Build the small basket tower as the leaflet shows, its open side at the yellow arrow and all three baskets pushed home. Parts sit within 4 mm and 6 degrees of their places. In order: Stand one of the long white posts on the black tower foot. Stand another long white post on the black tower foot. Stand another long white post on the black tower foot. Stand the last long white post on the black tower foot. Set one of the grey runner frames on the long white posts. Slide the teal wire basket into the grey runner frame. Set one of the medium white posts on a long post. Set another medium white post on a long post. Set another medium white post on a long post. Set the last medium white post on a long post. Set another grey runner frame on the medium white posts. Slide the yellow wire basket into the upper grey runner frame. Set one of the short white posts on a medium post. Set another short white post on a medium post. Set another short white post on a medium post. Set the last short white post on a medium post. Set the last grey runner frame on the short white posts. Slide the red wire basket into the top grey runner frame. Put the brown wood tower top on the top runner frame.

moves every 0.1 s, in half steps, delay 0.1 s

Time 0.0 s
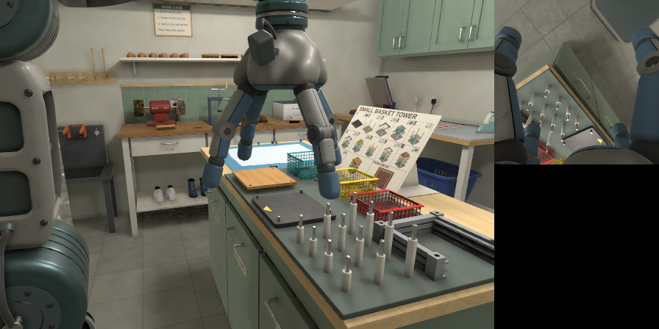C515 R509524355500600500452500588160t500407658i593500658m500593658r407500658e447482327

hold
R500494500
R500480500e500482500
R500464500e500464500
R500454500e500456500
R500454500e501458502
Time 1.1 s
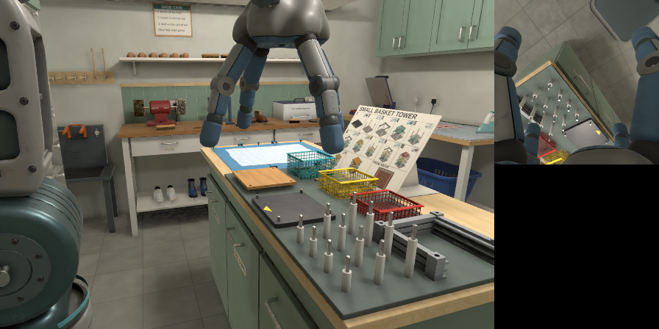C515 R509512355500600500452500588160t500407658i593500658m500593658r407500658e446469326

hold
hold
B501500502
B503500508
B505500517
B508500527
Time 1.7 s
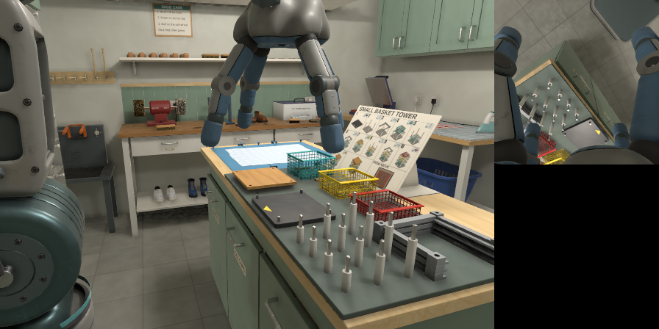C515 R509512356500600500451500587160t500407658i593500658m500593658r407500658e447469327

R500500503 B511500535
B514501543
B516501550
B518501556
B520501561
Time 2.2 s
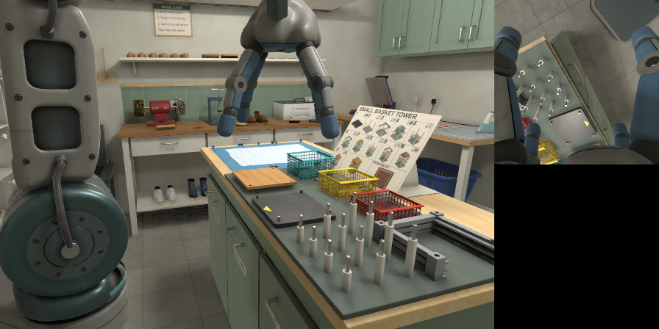C515 R511512376500600500439500579160t500407658i593500658m500593658r407500658e453469339

B522501567
R500500503 B524502572
B525502576
B525502577
B526502578
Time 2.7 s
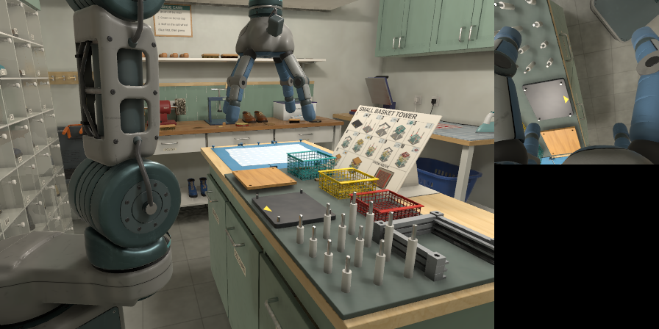C515 R506512414500600500420500560160t500407658i593500658m500593658r407500658e461469362

B526502579
B526502579
B525502578
B525502575
B524502571
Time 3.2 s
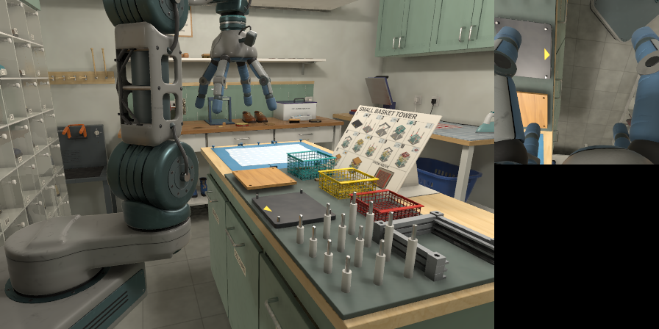C515 R489512453500600500406500533160t500407658i593500658m500593658r407500658e461469391

B522502567
B520502562
B519502556
B517501550
B514501543
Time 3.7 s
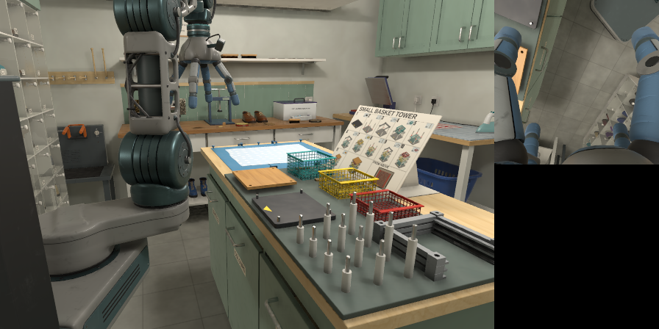C515 R465512481500600500400500508160t500407658i593500658m500593658r407500658e455469413

R500498497 B511501535
B509501528
R502500499 B506501519
B503501511
R503500497 B503501504
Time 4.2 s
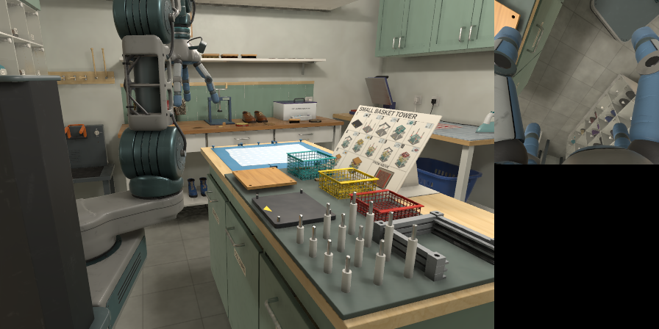C515 R452512492500600500400500495160t500407658i593500658m500593658r407500658e450469424

B511501501
R500500503 B524501500
B537501497
B546500495
B554500494
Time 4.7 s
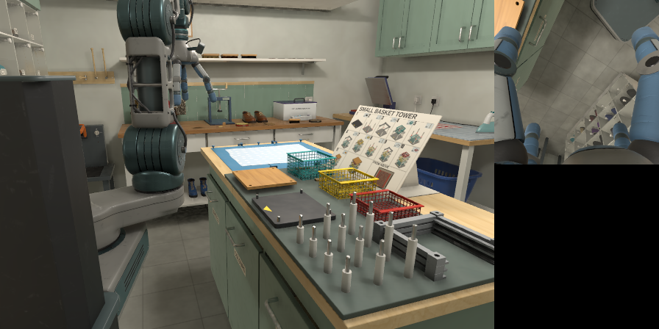C515 R450512503500600500400500493160t500407658i593500658m500593658r407500658e448469434

B559500495
B561500496
B560499496
B556499496
B548499497
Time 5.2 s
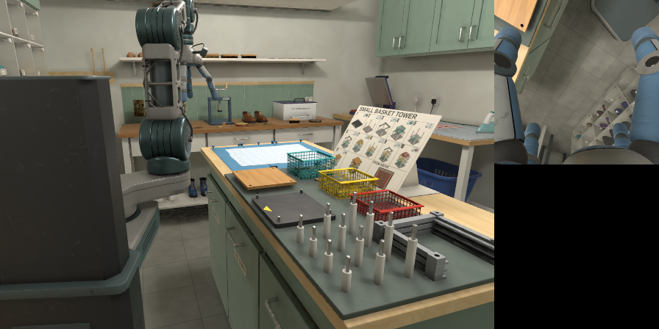C515 R448512535500600500400500494160t500407658i593500658m500593658r407500658e447469466

B539499499
B528499499
B515499500
B504499499
B500499494
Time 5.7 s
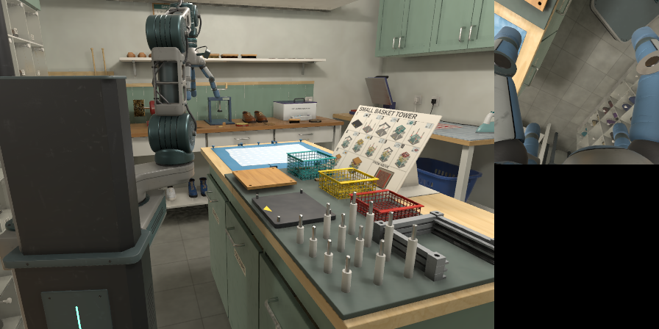C515 R448512554500600500400500495160t500407658i593500658m500593658r407500658e446469485

B501499486
B503499476
B504499467
R502500499 B505499460
B506499453
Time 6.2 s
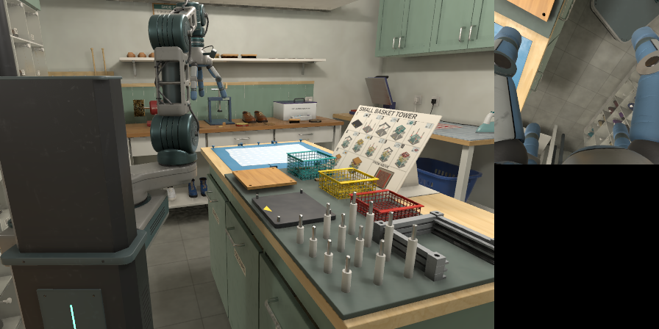C515 R456512552500600500400500502160t500407658i593500658m500593658r407500658e449469484

R502500499 B507499446
R502500499 B508499440
B509499435
B509499431
B509499427
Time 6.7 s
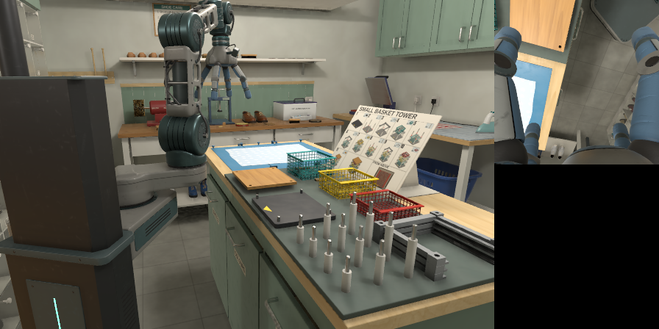C515 R479512544500600500403500524160t500407658i593500658m500593658r407500658e458469479

B510499424
B510499422
B510499421
B510498421
B510498421
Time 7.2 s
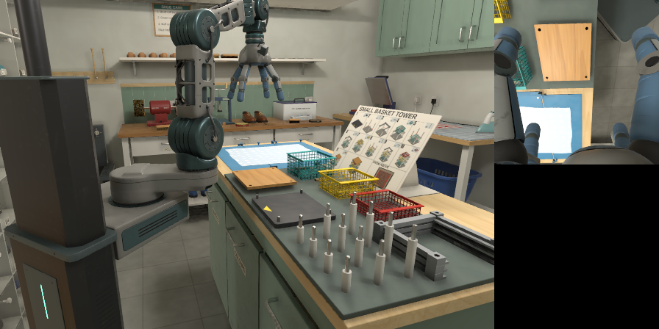C515 R507512526500600500414500551160t500407658i593500658m500593658r407500658e467469470

B510498423
B509498426
B509498430
B508498433
B508499438
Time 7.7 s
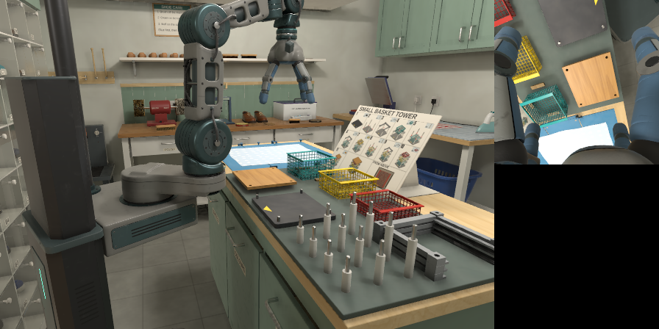C515 R529512500500600500433500574160t500407658i593500658m500593658r407500658e474469458

B507499444
B506499450
B505499456
B504499462
B503499470
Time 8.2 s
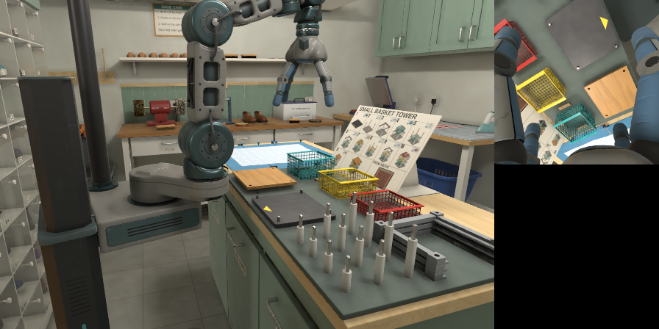C515 R539512478500600500450500587160t500407658i593500658m500593658r407500658e477469449

B502499479
B501499487
R500500503
hold
hold
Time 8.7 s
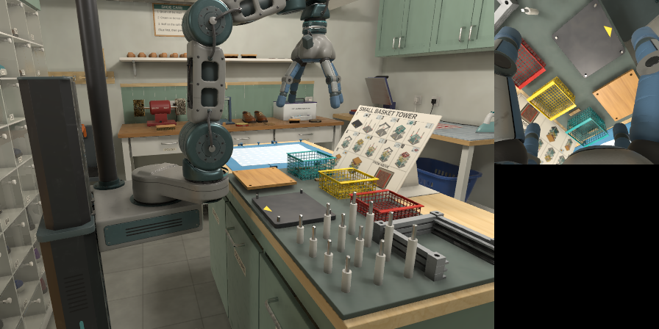C515 R541512470500600500456500590160t500407658i593500658m500593658r407500658e477469446

hold
R502502499t500501500i499500500m500499500r501500500 B500500500
R505512491500506500500t500512500i488500500m500488500r512500500
R510522481500514500500
R517534473500522500500t500511499i489500499m500489499r511500499
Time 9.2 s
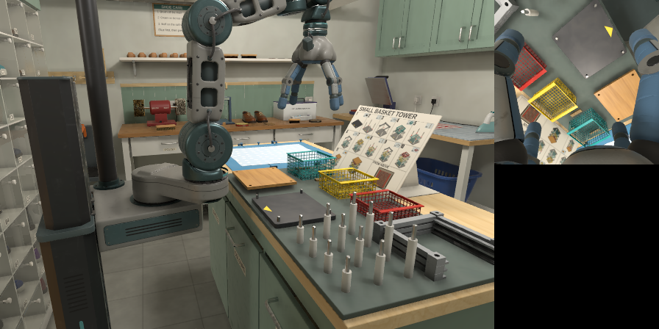C515 R542514469500600500459500591154t500414658i587500658m500587658r413500658e477469446

R520544468500526500500t500510499i490500499m500490499r510500499
R522550464500528500500t500511500i489500500m500489500r511500500
R522550461500530500500t500513500i488500500m500488500r512500500
R524550460500530500500t500513500i488500500m500488500r512500500
R524552463499528498500t500512500i488500500m500488500r512500500
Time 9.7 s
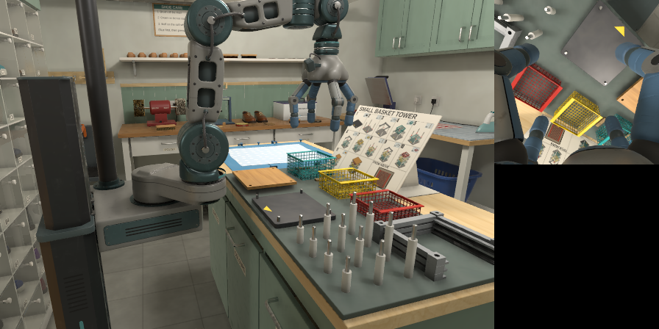C515 R547526460499600500483500599120t500432657i571500658m500571658r429500658e478470444

R524552463502530499500t500512500i488500500m500488500r512500500
R524550463502530499500t500512500i488500500m500488500r512500500
R525550461500530500500t500512500i488500500m500488500r512500500
R524550463499530498500t500512500i488500500m500488500r512500500
R524550463499530498500t500512500i488500500m500488500r512500500
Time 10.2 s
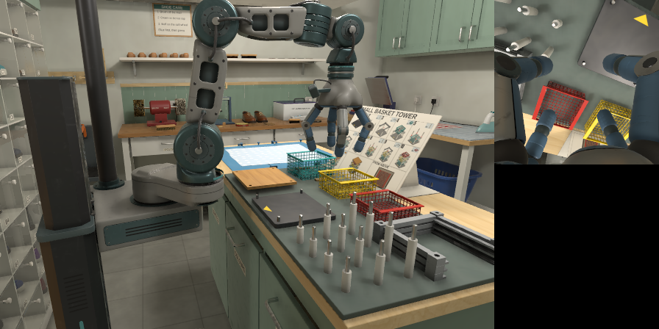C515 R554540450499600500511500599084t500450657i553500658m500553658r447500658e482470442

R522550461499528498500t500512500i488500500m500488500r512500500
R524550463500528500500t500512500i488500500m500488500r512500500
R522548464500528500500t500511500i487500500m500487500r513500500
R519540469499524498500t500505500i488500500m500488500r512500500
R515534475499520498500t500503500i494500500m500494500r506500500
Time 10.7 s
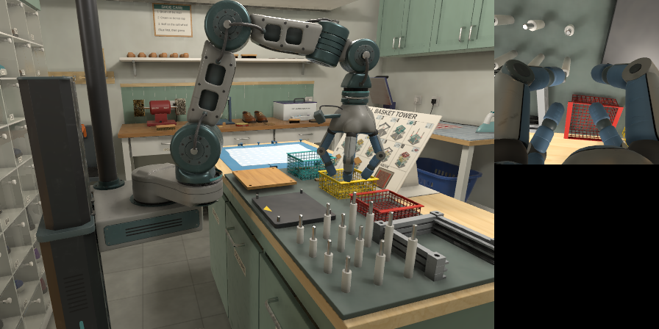C515 R560553440499600500537500593048t500468658i536500658m500536658r464500658e489472440

R510526481500516500500i498500499m500498499r502500499
R509518485500510500500t500506499i494500498m500494498r506500498
R505508493499506498500t500501500i499500500m500499500r501500500
Rt500503499i494500499m500494499r506500499
Rt500498501i501500501m500501501r499500501
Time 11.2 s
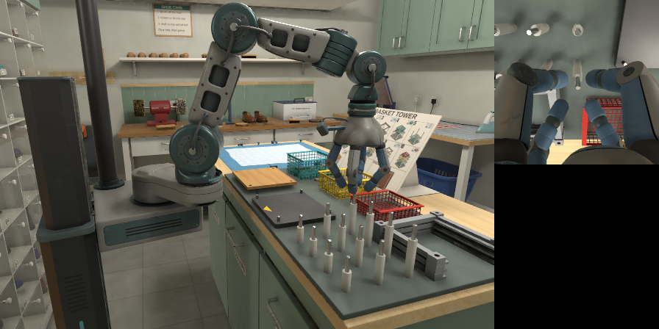C515 R562559436500600500547500589037t500472657i529500657m500529657r471500657e493474439

hold
R500502500t500504501i497500501m500497501r503500501
R501518502
R503536503t500506500i495500500m500495500r505500500
R503550503t500506500i495500500m500495500r505500500
R503556503t500506500i495500500m500495500r505500500
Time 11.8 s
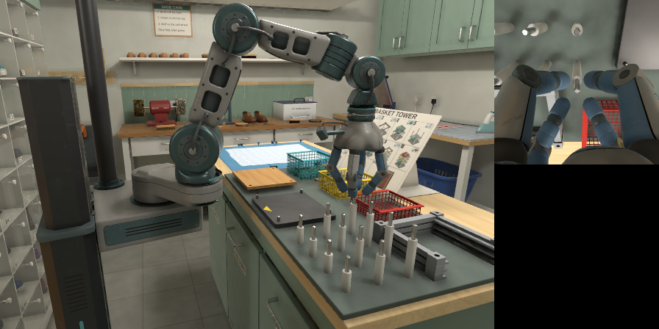C515 R563562437500600500546500589030t500476658i525500658m500525658r475500658e494474439

R501552502t500506500i495500500m500495500r505500500
R500542500t500506500i495500500m500495500r505500500
R499532498t500506500i495500500m500495500r505500500
R500524500502500499500t500506499i495500500m500495500r505500500
R498514501t500502499i495500500m500499500r505500500
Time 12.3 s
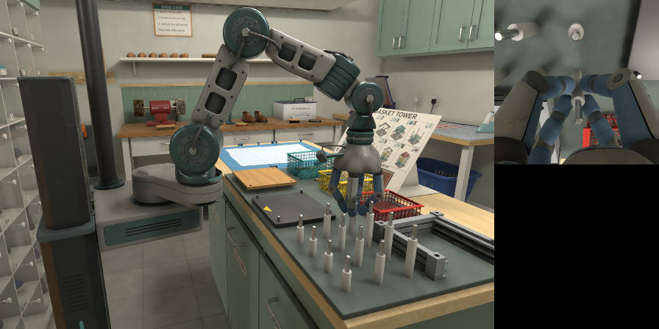C515 R563575437500600500546500589014t500485658i518500658m500518658r482500658e499476439

Ri497500500r506500500
Rt500507497i492500496m500490495r508500496
Rt500512494i485500491m500482491r515500491
R500498500t500516491i478500486m500476486r521500486
R500486500t500515492i479500487m500477487
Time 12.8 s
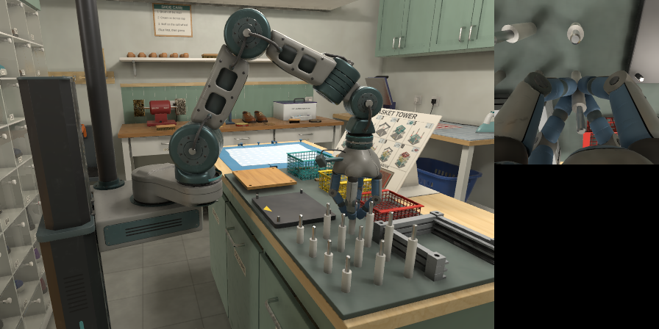C515 R563576437500600500546500589010t500488658i515500658m500517658r485500658e499476439

R500472500i480500488
R500456500r520500488e483494495
R494448505e476492496
R469458528
R441476554
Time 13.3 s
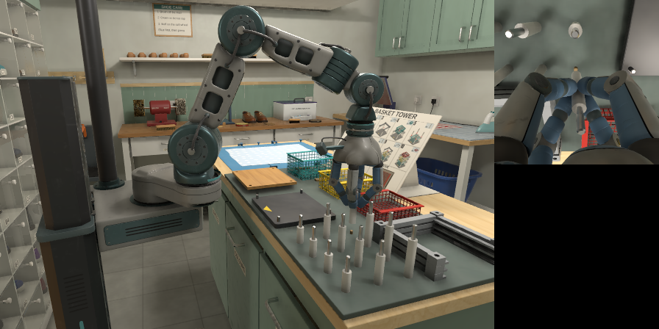C515 R562568437500600500546500589009t500488657i514500657m500517658r486500657e496475438

R423488570
R417494573503500500500
R417498573
R416500574
R416500574
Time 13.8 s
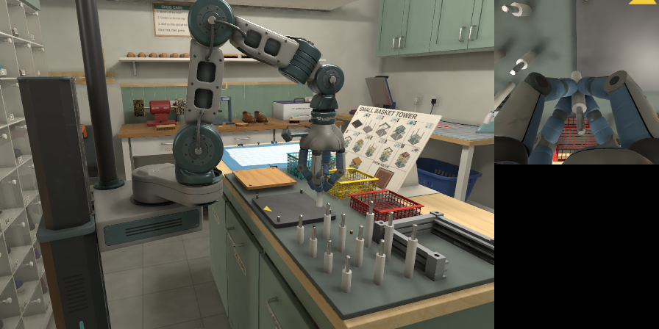C515 R543564454501600501546499589009t500488657i514500657m500517658r486500657e478470441

R416500574
R416502574504500502500
R419504574e467506475
R424502568e488502469
R432502558e500500472
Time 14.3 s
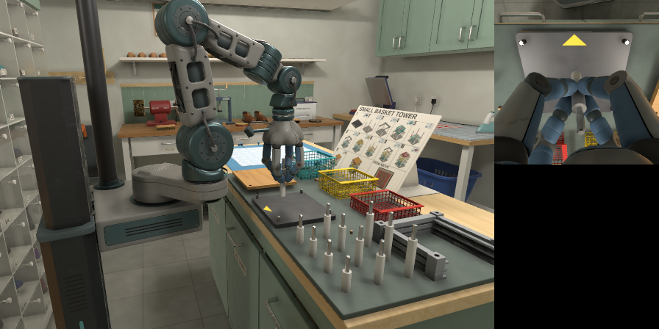C515 R521565474502600502546497588009t500488657i514500657m500517658r486500657e464470438

R442502550e505498481
R455502542e507498489
R467502532503500500500e506498495
R476502522
R488500510
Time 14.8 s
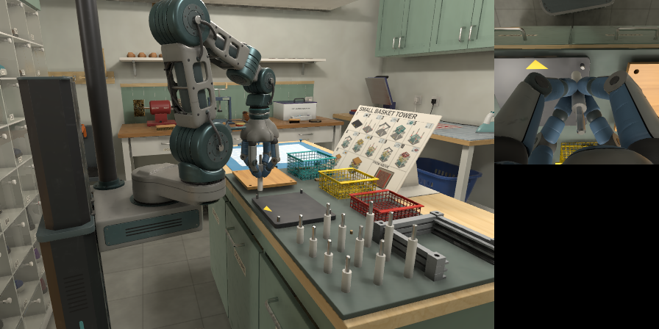C515 R507565486502600503547497588009t500488657i514500657m500517658r486500657e465470434

hold
R500500500501498502500
Rt500513493i480501488
hold
hold
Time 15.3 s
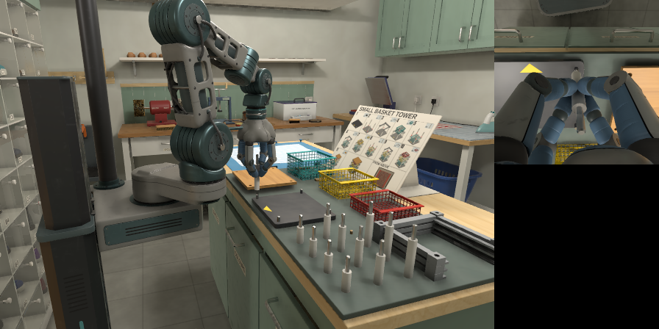C515 R505566488501600504546496589009t500488657i514500657m500517658r486500657e465470433

R500506500503500497500
R499514498506500495500
R499516498
R499516498
R500516500
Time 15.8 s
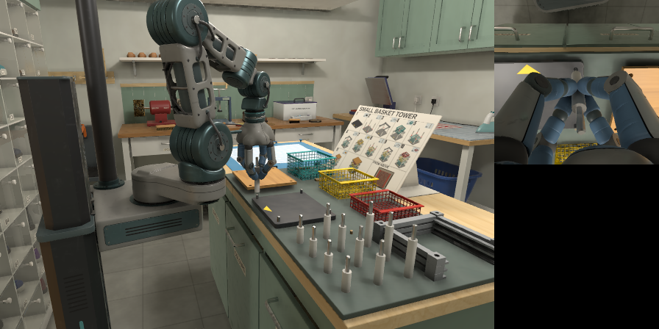C515 R505568487503600507546493589009t500488657i514500657m500516658r486500657e464470432

R500516500
R500514500
R500514500
R500512500
R500508500
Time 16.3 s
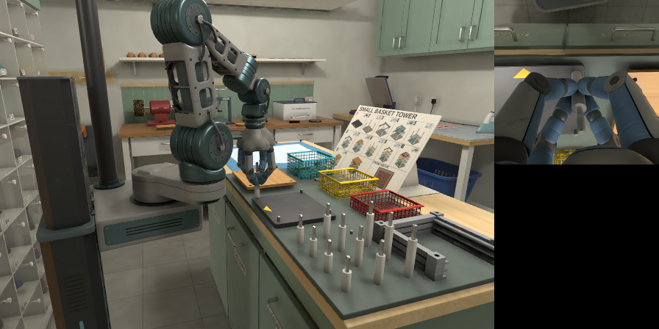C515 R505572488503600506546493589009t500488657i514500657m500516658r486500657e466470434

R500504500500500497500
R500502500
R500500500500500500500i480501487r520501487
hold
hold
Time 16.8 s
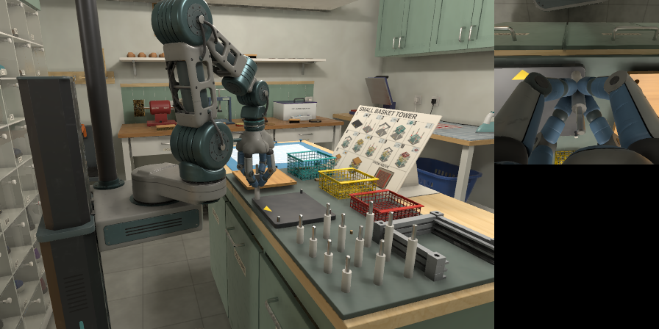C515 R505573488504600506546492589009t500488657i514500657m500516658r486500657e466470435

Rt500510495i484501491m500483491r516501491
R500498500t500503498i495500497m500494497r505500497
Rt500499500i501500500m500501500r499500500
Rt500497500i503500500m500503500r497500500
Rt500495500i505500500m500505500r495500500
R500496500t500483499i516500499m500515499r484500499
R500482500t500485500i512500500m500512499r488500500
